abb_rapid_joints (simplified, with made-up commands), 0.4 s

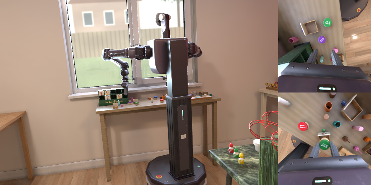R joints 84 47 -111 117 -69 -15 128, 365 -175 92, 0 0 -100, 50 -87 0, 34. L joints 94 52 -115 99 -68 -1 17, 468 270 122, 0 0 -100, -87 50 0, 46. Torso joints 769. Base. Camera -1496 730 481, 94 -28 -17, -30 -95 -7
T_ROB_R: MoveAbsJ [83.6,47.1,-110.8,117.0,-68.8,-15.4,127.9], v10, fine, tool0;
T_ROB_R: g_MoveTo 34.3;
T_ROB_L: MoveAbsJ [94.0,51.8,-115.1,99.0,-68.0,-1.0,16.7], v10, fine, tool0;
T_ROB_L: g_MoveTo 46.2;
Set_torso [769.1];
Set_base [0.0,0.0,0.0];

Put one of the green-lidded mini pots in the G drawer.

T_ROB_R: MoveAbsJ [81.0,46.9,-111.9,115.1,-66.1,-17.5,125.7], v30, fine, tool0;
T_ROB_R: g_MoveTo 29.1;
T_ROB_L: MoveAbsJ [91.3,49.2,-115.1,97.2,-66.0,-2.1,17.5], v30, fine, tool0;
Set_base [0.0,0.1,0.0];
